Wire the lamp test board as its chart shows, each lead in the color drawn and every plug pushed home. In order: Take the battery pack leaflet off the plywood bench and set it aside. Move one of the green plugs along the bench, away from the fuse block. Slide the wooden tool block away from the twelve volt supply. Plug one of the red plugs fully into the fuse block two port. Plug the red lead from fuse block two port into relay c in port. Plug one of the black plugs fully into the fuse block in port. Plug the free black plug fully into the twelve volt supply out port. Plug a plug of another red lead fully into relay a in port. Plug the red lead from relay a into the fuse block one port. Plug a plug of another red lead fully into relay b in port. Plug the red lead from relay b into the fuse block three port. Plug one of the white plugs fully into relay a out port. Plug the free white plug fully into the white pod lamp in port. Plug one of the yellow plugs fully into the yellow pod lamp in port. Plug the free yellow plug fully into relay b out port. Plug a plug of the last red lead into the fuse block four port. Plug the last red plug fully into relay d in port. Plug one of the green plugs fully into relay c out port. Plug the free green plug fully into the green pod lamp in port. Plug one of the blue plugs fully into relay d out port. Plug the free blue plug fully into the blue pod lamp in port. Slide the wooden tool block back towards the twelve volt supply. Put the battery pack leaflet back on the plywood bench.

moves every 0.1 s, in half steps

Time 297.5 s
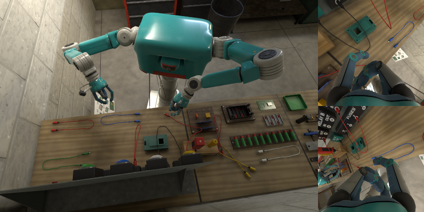C566 R437689340535579450479559578000t500522580i515500623m500493598r485500623e380685416 L520708333449579466417444493000t500478580i515500623m500508598r485500623e607626348

L500524523510534507500e517512497
L502528521511536506500
L504532518513536501500
L507534515513532498500
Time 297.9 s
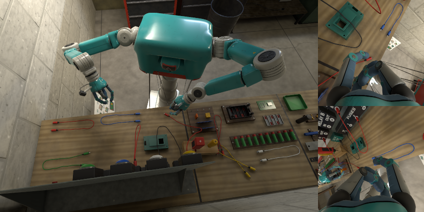C566 R437689340535579450479559578000t500522580i515500623m500493598r485500623e380685416 L520715338441580488419442510000t500478580i515500623m500508598r485500623e608627347

L504534513511530500500
L507532507510530501500e370438536
L510532504508532500500e396476518
L516542510514534497500e440518489
